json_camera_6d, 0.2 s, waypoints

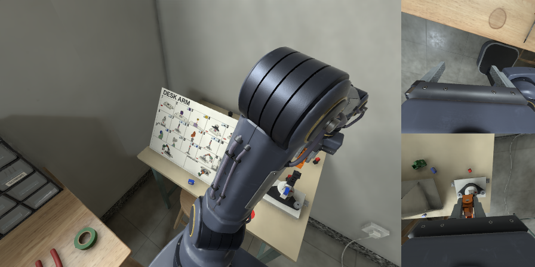R 330 72 592, 0 67 74, 82 43 -39, 23. L -444 580 121, 0 67 74, 41 -68 61, 110. Base. Camera 715, 0 -67 -74
{"right": {"position": [0.330, 0.072, 0.592], "rotation": [0.577, -0.604, 0.550, 0.817, 0.427, -0.387], "gripper": 0.023}, "left": {"position": [-0.444, 0.580, 0.121], "rotation": [-0.912, -0.303, 0.277, 0.410, -0.675, 0.613], "gripper": 0.110}, "base": [0.000, 0.000, 0.000]}

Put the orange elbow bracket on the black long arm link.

{"right": {"position": [0.322, 0.094, 0.581], "rotation": [0.577, -0.602, 0.552, 0.817, 0.427, -0.388], "gripper": 0.000}, "left": {"position": [-0.444, 0.580, 0.121], "rotation": [-0.912, -0.303, 0.277, 0.410, -0.675, 0.613], "gripper": 0.110}, "base": [0.000, 0.000, 0.000]}
